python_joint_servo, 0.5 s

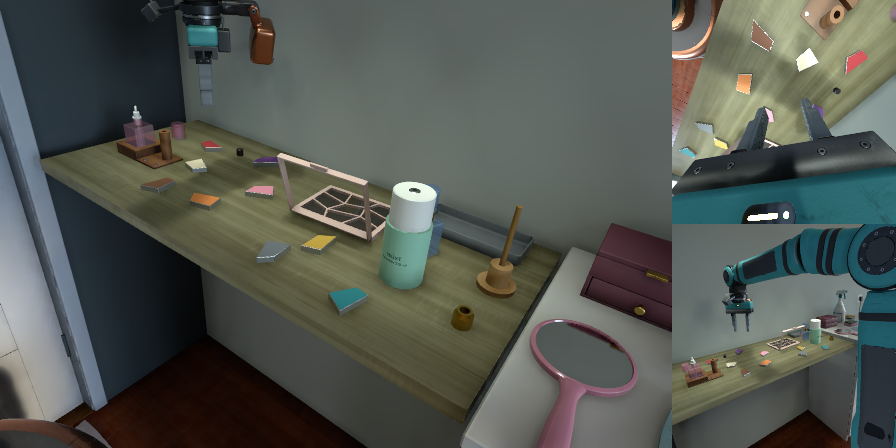R joints -17 -1 97 0 84 50, 626 172 173, -1 1 -100, 54 84 0, 47. Camera 175 -579 409, 64 58 -50, 70 -71 7
arm.servo_j([-0.292, -0.011, 1.693, 0.008, 1.460, 0.864])
arm.gripper.move(0.047)

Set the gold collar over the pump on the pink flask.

arm.servo_j([-0.014, -0.024, 1.686, -0.001, 1.479, 0.591])
